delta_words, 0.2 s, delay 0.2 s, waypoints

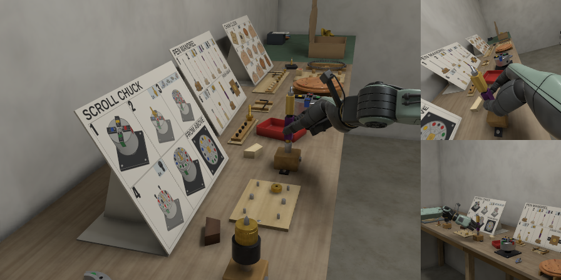R 193 359 943, -73 58 37, 45 0 89, 3, tips 20 41 148, 22 73 150, 8 53 83, -13 48 74. Base. Camera 468, -1 38 92, 100 2 0

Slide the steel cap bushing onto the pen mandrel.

R right 0 ccw 2 close 3t502516495i502485495m500500494r500501496 B500500500
